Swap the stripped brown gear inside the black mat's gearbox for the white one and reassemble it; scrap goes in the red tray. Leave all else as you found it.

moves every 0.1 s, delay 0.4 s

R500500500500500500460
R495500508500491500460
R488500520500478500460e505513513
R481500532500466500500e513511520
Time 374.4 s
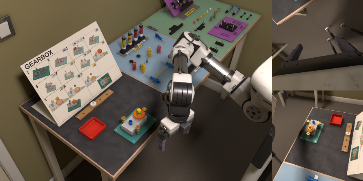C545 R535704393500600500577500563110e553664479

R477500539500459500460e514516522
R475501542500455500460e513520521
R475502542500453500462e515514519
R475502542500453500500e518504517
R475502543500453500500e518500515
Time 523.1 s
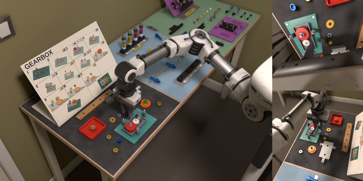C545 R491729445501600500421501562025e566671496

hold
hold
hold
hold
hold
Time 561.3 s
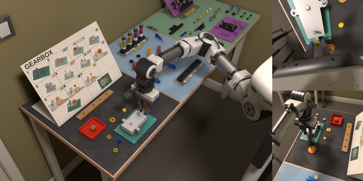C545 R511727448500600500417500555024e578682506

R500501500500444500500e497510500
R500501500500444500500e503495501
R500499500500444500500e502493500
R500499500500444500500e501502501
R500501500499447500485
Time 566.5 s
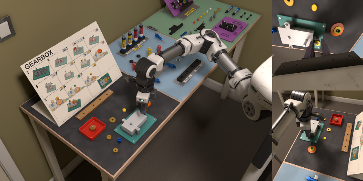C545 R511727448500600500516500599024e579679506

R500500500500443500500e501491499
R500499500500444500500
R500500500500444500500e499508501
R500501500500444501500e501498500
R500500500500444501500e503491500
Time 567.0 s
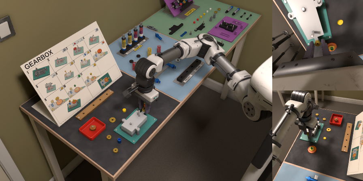C545 R511727448501600499423501563024e578683506

R500499500500444500500
R500500500500443500500e497510500
R500501500500443500500e500500500
R500500500500444500500e503490500
R500499500500448500484
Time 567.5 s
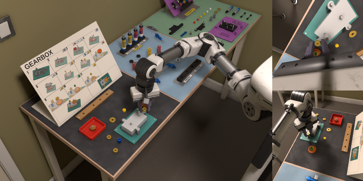C545 R511727448500600500406500465024e578682506

R500500500500465500500
R500500500500489500500
R500500500500519500500e502494500
R500500500500543500500
R500500500500555500500e504488500
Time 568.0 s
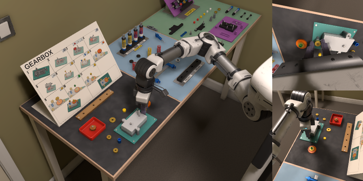C545 R511727448501600500481500402024e578682506

R500500500500557500500
R500500500500556500500e504485499
R500499500500556500500
R500499500500556500500e503484497
R500499500500556500500
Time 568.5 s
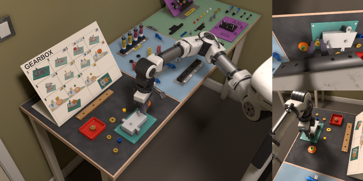C545 R511727448501600500444500417018e578680506

R500499500500557500500e503483496
R500499500500557500500
R500499500500556500500e503482495
R500499500500556500500e501495499
R500499500500556499500
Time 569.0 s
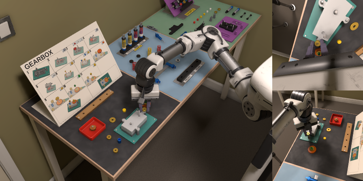C545 R511727448500600499400500506018e580673505

R500499500500556499500e500497499
R500499500500557500500e499502500
R500499500500557500500
R500499500500556500500e500500500
R500499500500556500500e500501500
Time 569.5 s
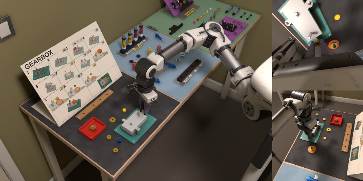C545 R511727448500600500455500590018e581667504

R500499500500557500500
R500499500500557500500e500500500
R500499500500557500500
R500499500500557500500e500502501
R500499500500557500500e499503501
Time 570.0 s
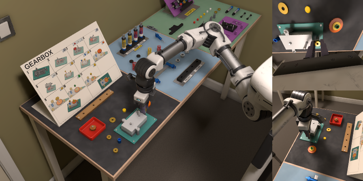C545 R511727448501600500555500584018e581668504

R500500500500553500500
R500500500500535500500
hold
R500500500500504500500
hold
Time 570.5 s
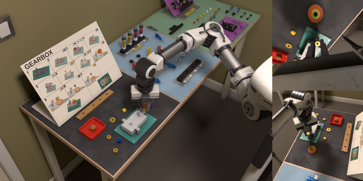C545 R511727448501600500600499495017e581668504

hold
R500500500500500500510
R500500500500500500508
hold
hold
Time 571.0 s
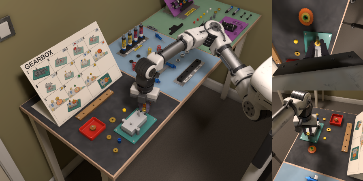C545 R511727448500600500594500465018e582666504

hold
hold
hold
hold
R500485500500492500500
R498471498500482500500
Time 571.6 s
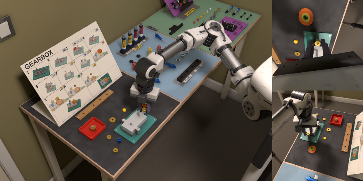C545 R511727448500600500594500465026e582666504

R493467489500466500500
R486471479500453500500e476499487
R480482470500447500500e466504482
R477494466500445500500e462510480
R475504464500445500500e461514478
R475509465500445500500e463516477
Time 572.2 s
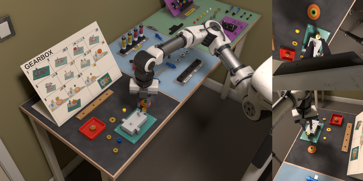C545 R509716445500600499600500502026e580665502

R476513465500445501500e465518476
R477516466500445501500e468517475
R478519467500446500500e471518475
R478522468500446500500e473519474
R479524469500445501500e476519475
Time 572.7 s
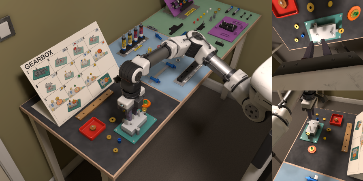C545 R496715426501600500551500586026e560671491

R480526472499446501500e479518476
R485526479500454500500e485518482
R491524487500464501500e491514489
R496515493500479501500
hold
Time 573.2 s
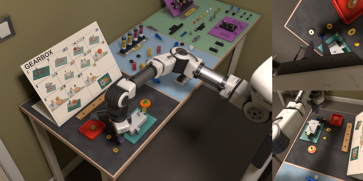C545 R485726409501600500454500589026e545681477

hold
hold
hold
R500500500
hold
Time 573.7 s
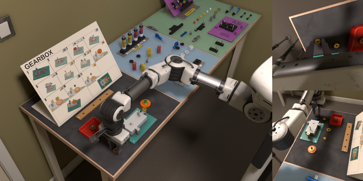C545 R481735404500600500421500561026e541686471

hold
R500505500
R499508500
R499508500
R500505500
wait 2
R499500500500500500482
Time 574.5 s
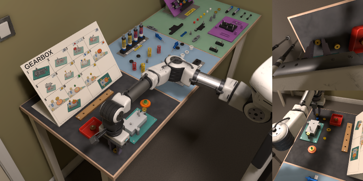C545 R481737404500600500421500561026e541687471

hold
R500500500
hold
hold
hold
hold
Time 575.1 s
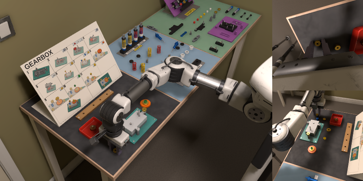C545 R481738404500600500421500561026e540688471

hold
R503493503500479500500
R507486506500458500500e504495506
R510484509500449500500e507493510
R512486511500447500500e508496512
R513487511500446500500e508499512
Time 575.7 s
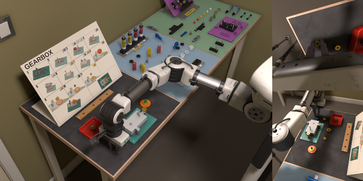C545 R481738404500600500419500558018e541688471

R514487511500447499500e509498512
R514488511500447499500e509499512
R514488512500446500500e512487513
R514489513500446500500e513484513
R514489512500447500500e512493513
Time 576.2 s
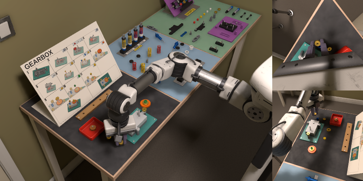C545 R487730409500600500406500467018e544686477

R514489512499447500500e513491513
R514490513500446500500e514489513
R515490513500446500500e513497513
R515492512500450500500e511504512
R514497512500467499500e511506512
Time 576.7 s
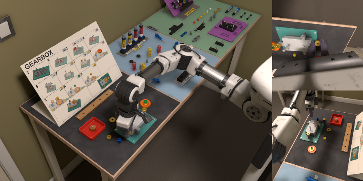C545 R495724416500600500476500403018e550682484

R512500511500485499500e510504510
R507501506500495500500
R502501502
hold
hold
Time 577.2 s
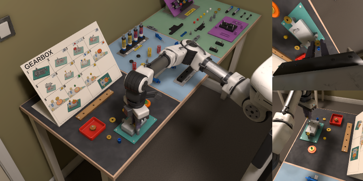C545 R502720422501600500552499415018e557681491

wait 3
R500508500
R500515501
R500513501
R500508500
R500506500
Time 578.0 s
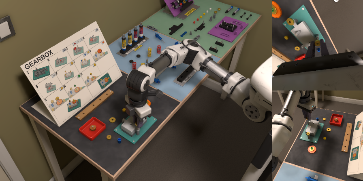C545 R503720424500600500554500416018e558682492

R500505500
R500503500
hold
hold
R500502500500523500500e501495500
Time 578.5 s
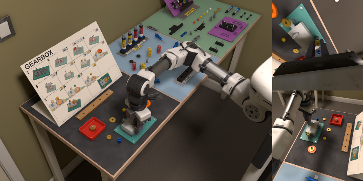C545 R503726424500600500554500416018e558685493

R500502500500546500500
R500502500500556500500e502488499
R500502500500557500500
R500502500500557500500e502489499
R500502500500557500500
R500502500500557500500e502489499
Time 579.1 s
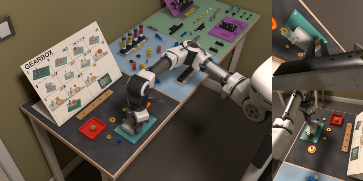C545 R503726424500600500525500403018e559684493

R500502500500557500500e502487498
R500502500500557500500e503486498
R500502500500557500500
R500502500500557500500e503486498
R500502500500557500500
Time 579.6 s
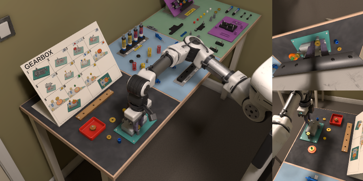C545 R503726424500600500429500430018e560678493

R500502500500557500500e503484496
R499502500500557500500
R500502500500557500500e500498499
R499502500500557500500
R499502500500557500500
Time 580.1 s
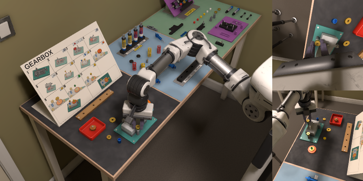C545 R503726424500600500404500526018e562670492

R499502500500558500500e500502501
R499502500500557500500
R499502500500557500500e500502501
R499502500500557501500e500502501
R499501500500557501500
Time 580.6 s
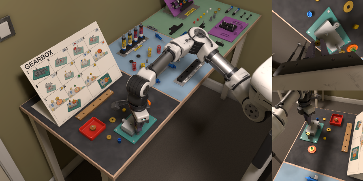C545 R503726424501600500474500597018e563666491

R499501500500557500500e500502501
R499501500500557500500
R499501500500557501500
R499501500500554501510
R499501500500535500506
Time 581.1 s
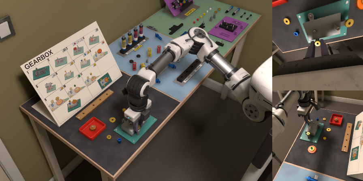C545 R503726424501600500571499571018e563666491

R500501500500511500500
R500501500500481501500e499504501
R500501500500456500500
R500500500500445500500e496516504
R500500500500444500500
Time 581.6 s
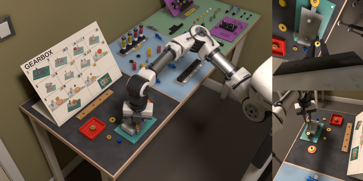C545 R503726424501600500599499486018e564664491

R500500500500444500500e497514503
R500501500500444500500
R500500500500444500500e496514501
R500500500500443500500
R500500500500443500500e497510500
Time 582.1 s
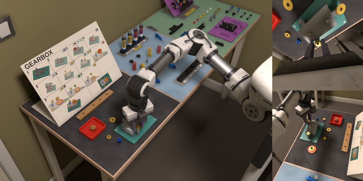C545 R503726424500600500584500554024e562670492

R500501500500444500500
R500500500501444500500
R500500500500444500500e497510500
R500500500500444500500
R500500500500444500500
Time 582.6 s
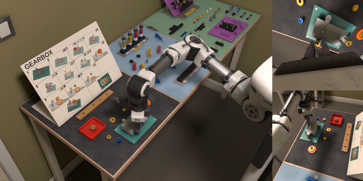C545 R503727424500600500495500600024e561677493

R500500500500443500500e497509499
R500500500500443500500e502492500
R500500500500444500500e502491500
R500500500500444500500
R500500500500444500500e498508500
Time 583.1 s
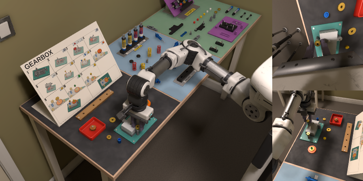C545 R503727424500600500411500546024e559684493

R500501500500444500500e501496500
R500500500500443501500e502491500
R500500500500443500500e501499501
R500500500500444500500
R500500500500444500500e498510500
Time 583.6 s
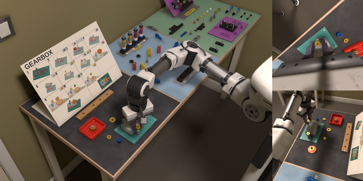C545 R503727424501600500416500446024e559684493

R500500500500444500500
R500500500500447500484e499506500
R500500500500465500500
R500500500500485500500
hold
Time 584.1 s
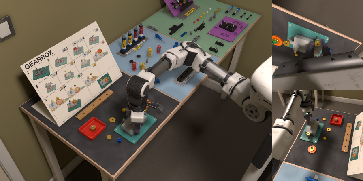C545 R503727424500600500504500400024e558685493

hold
hold
hold
R500500500500523500500e504481500
R500500500500546500500e507473501
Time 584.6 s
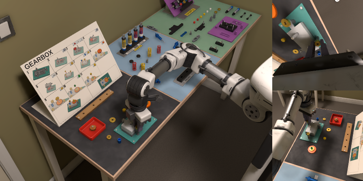C545 R503727424500600500554500416018e558687493

R500500500500556500500
R500500500500556500500e503488500
R500500500500556500500e503486499
R500500500500557500500
R500500500500557500500e503487498
R500500500500556500500
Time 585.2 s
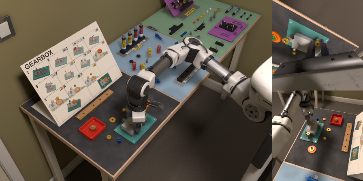C545 R503727424501600500493500400018e560680493

R500500500500556500500
R500500500500556500500
R500500500500556500500
R500500500500556500500e503486497
R500500500500557500500
